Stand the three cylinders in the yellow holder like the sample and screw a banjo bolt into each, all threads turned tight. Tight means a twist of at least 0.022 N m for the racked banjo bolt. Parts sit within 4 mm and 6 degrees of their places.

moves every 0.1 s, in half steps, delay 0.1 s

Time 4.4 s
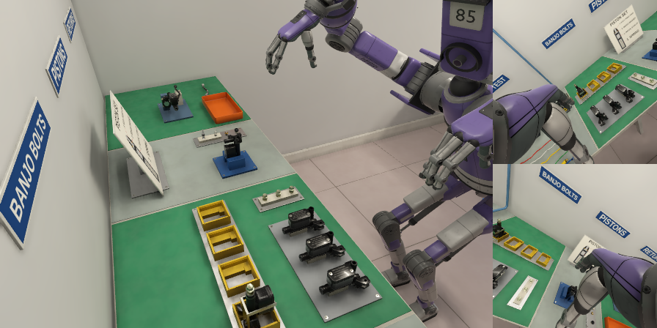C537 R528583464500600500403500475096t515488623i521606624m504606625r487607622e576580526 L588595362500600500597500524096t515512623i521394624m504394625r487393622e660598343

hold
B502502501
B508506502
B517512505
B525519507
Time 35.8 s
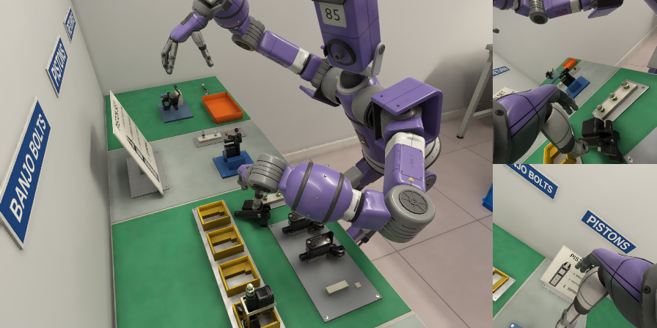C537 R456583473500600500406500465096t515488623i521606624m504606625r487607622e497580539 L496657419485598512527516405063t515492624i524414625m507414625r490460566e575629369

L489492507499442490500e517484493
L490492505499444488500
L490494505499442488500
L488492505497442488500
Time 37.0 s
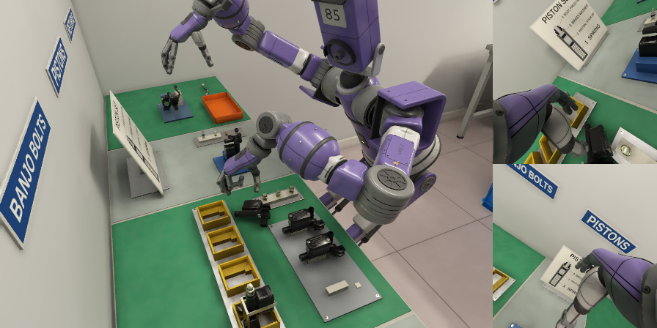C537 R456583473500600500406500465096t515488623i521606624m504606625r487607622e497580539 L490654422509599488600491498063t515492624i524414625m507414625r490460566e564618373

L487506509475448486500
L487506507475450486500e425470560
L489508507473450484500e433450564
L489508507473450484500e436438574
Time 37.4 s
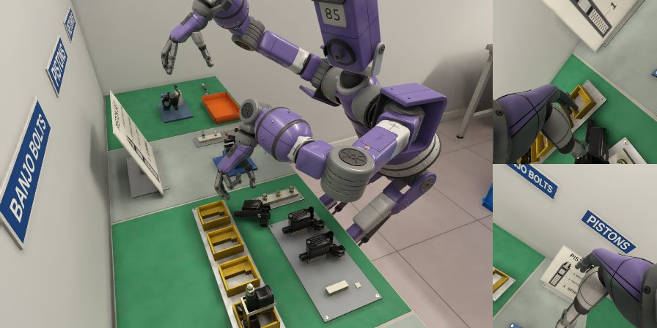C537 R456584473500600500406500465096t515488623i521606624m504606625r487607622e497580539 L488655423526594477591484538063t515492624i524414625m507414625r490460566e548613384

Re500500500 L487508507473450486500e442436581
L486508505475450486500e449442587
L486506503475450486500e452454594
L486508503473450486500e454472600
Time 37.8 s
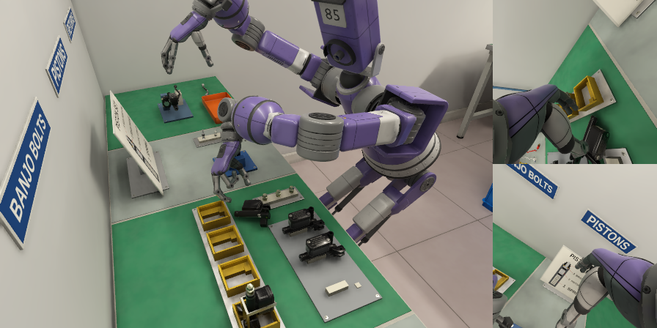C537 R456583473500600500406500465096t515488623i521606624m504606625r487607622e497580539 L486657424543586473572486568063t515492624i524414625m507414625r490460566e535600400

L488510503473452486500e458498596
L492516503475452486500e461520591
L504530498481462490500e473524564
L516540495485474493500e487524533
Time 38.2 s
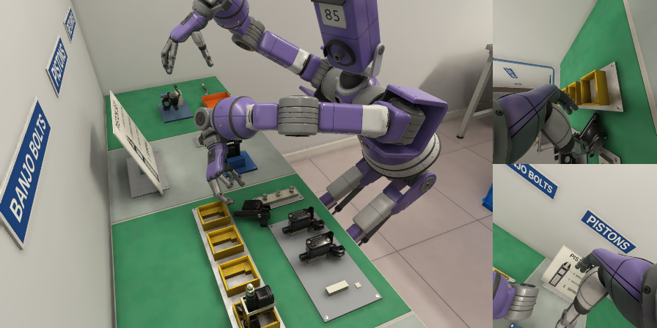C537 R456584473500600500406500465096t515488623i521606624m504606625r487607622e497580539 L485659425563574477537497593063t515492624i524414625m507414625r490460566e526598421

L514528495492486497500e495516512
L506514498
hold
hold
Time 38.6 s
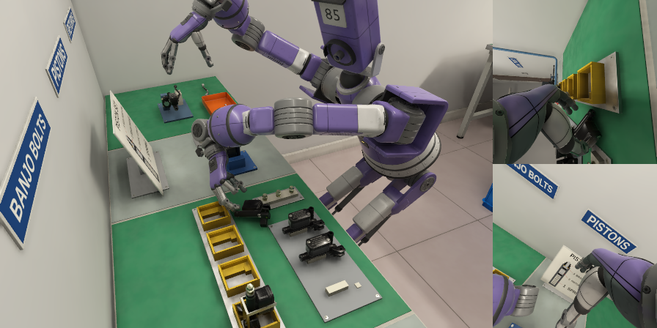C537 R456584473500600500406500465096t515488623i521606624m504606625r487607622e497580539 L487664424567571480528501596063t515492624i524414625m507414625r490460566e524602426

hold
hold
hold
L500502498
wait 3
L510510495
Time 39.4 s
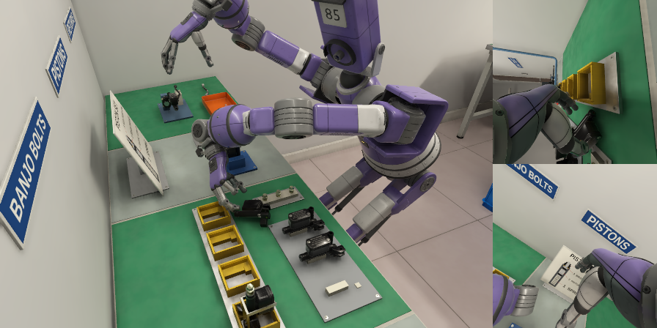C537 R456583473500600500406500465096t515488623i521606624m504606625r487607622e497580539 L487664423567572479529501596063t515492624i524414625m507414625r490460566e524602425

L521520490
L525526490
L525528492
L523524492
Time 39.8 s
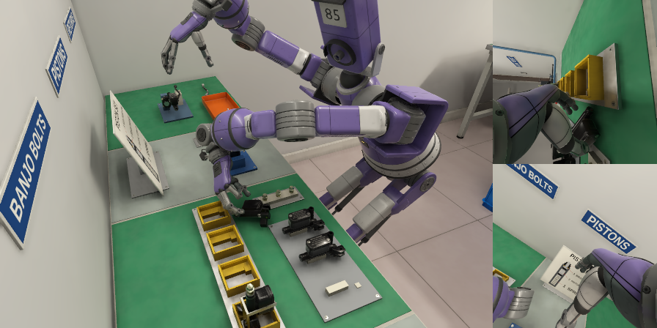C537 R456583473500600500406500465096t515488623i521606624m504606625r487607622e497580539 L490668422567572479529501596063t515492624i524414625m507414625r490460566e525603422

L520520494
L514516497
L510512497
L504506498
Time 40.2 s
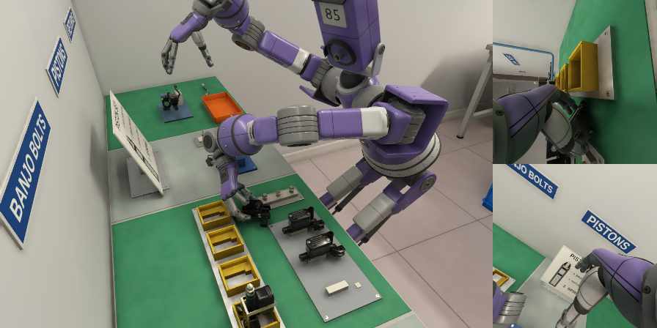C537 R456583473500600500406500465096t515488623i521606624m504606625r487607622e497580539 L495673421567572479529501596063t515492624i524414625m507414625r490460566e526604418

hold
hold
hold
Lt500494500i499505500m500505500
hold
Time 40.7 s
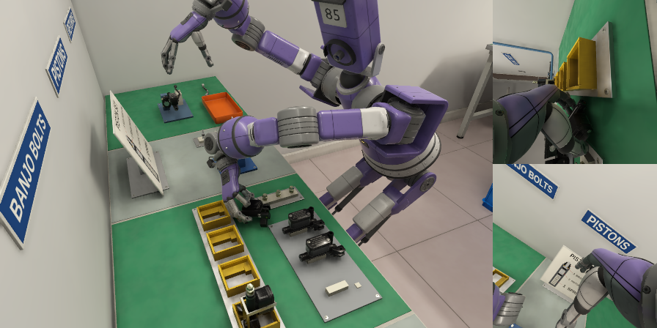C537 R456583473500600500406500465096t515488623i521606624m504606625r487607622e497580539 L495673420567572479529501596063t515492624i524414625m507414625r490460566e526604418

Li500505500m500505500
Lt500496500i500505500m500505500
Lt500501500i500505500m500505500
Li500505500m500501500
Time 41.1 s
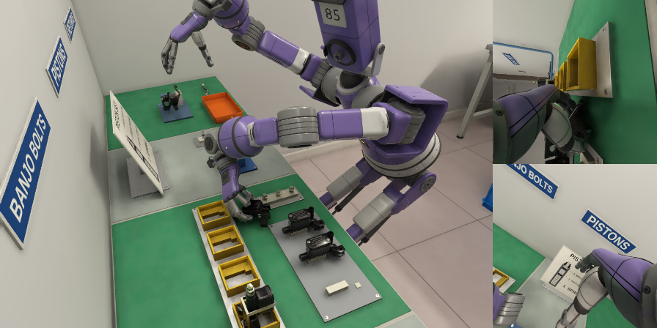C537 R456583473500600500406500465096t515488623i521606624m504606625r487607622e497580539 L495673420567572479529501596052t515487624i524421625m507420626r490460566e526604418

Li500505500
Lt500496500i500502500m500503499
Lt501485499i499506499m499508498r500500498
Lt502475496i499510498m499512497r500500497
Lt502473495i499512498m499513497
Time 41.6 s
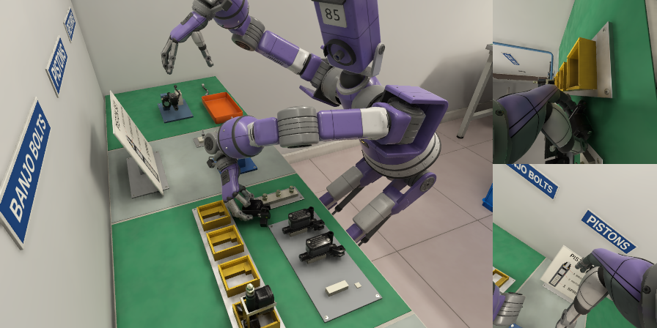C537 R456583473500600500406500465096t515488623i521606624m504606625r487607622e497580539 L495673420567572479529501596050t515488624i524424626m507421625r490460566e526604418

Lt502473494i499514497m500514496r500500497
Lr500500497
hold
Lm499515497r500500497
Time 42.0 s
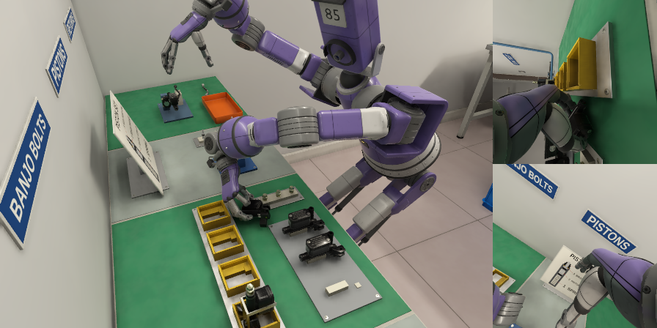C537 R456583473500600500406500465096t515488623i521606624m504606625r487607622e497580539 L495673420567572479529501596047t515485624i524425625m506422625r490460562e526604418

L502488500
L502468500r500499497
L500452498502500504500e511464491
L498444496507502507500e517452487
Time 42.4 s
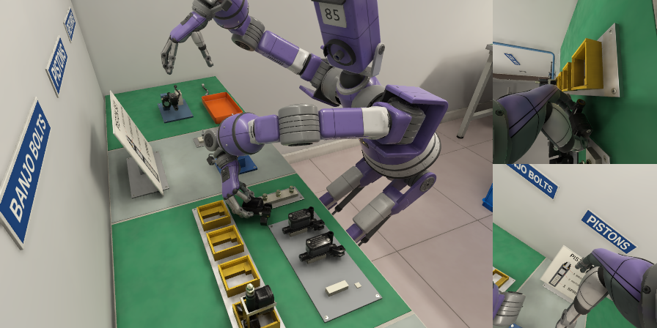C537 R456583473500600500406500465096t515488623i521606624m504606625r487607622e497580539 L495669420567572480529501596047t516486624i524425625m506423625r490459558e527602417

L498444494511504511500t500473494m500513496r500499499
L497448488517508517500
L497454482522510522500
L497462482522512526500r500499499
